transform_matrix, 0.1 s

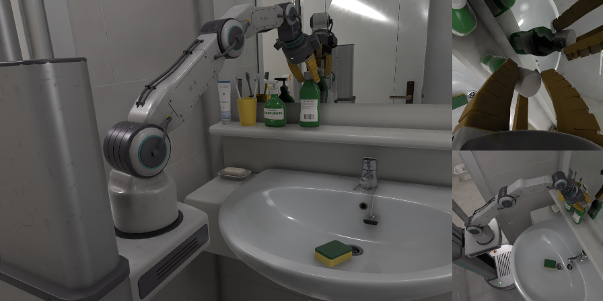R 728 -160 1217, 63 -15 -76, 74 -18 65, 41. Camera -438 -497 1308, 83 49 -27, 49 -87 -6
matrix: 0.233 0.742 0.628 0.728 0.973 -0.177 -0.151 -0.160 -0.001 0.646 -0.763 1.217; gripper: 0.041

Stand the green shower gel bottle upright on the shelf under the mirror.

matrix: 0.233 0.742 0.629 0.727 0.972 -0.177 -0.152 -0.160 -0.001 0.647 -0.763 1.219; gripper: 0.027
